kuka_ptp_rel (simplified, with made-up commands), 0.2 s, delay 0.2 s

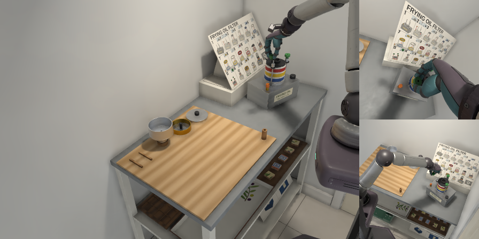R joints 69 35 14 87 7 25 -24, 410 -489 1154, 0 1 -100, 75 -66 -1, 19, tips 15 29 124, 24 62 126, 6 64 125, -10 43 56, -22 42 51. Torso joints 835. Base. Camera 198 854 1769, 39 -71 -59, -90 -42 -8

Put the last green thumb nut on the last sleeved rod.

PTP_REL {A1 -0.24, A2 0.69, A3 -0.46, A4 -0.39, A5 -0.05, A6 -0.25, A7 0.34}
GRIP(3.9)
SET_thumb({thumb_x -1.0, thumb_y -1.0, thumb_z 0.2})
